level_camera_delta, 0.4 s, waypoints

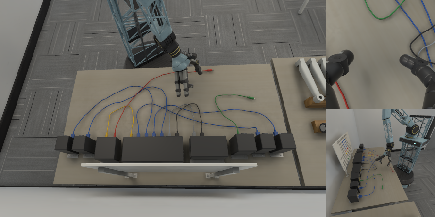R 108 891 532, 54 74 -40, -51 -9 -85, 80, tips 0 -60 176, 30 124 157, 0 44 175, -30 125 157. Base. Camera 976, -7 92 38, 100 7 0

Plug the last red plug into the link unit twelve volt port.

R545517563500454500471t500514494m500483485r500499501
